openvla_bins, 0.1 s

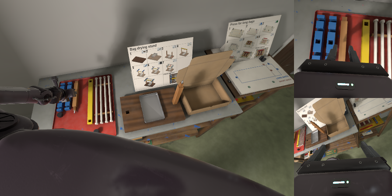R 580 170 365, -21 -32 92, 96 9 25, 110. L -485 -29 862, -11 -8 99, 98 -16 9, 35. Base. Head 17 60. Camera 806, 0 -50 -87

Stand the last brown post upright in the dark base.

128 128 128 128 128 128 255 127 128 134 128 128 128 80 128 128 128 128 128
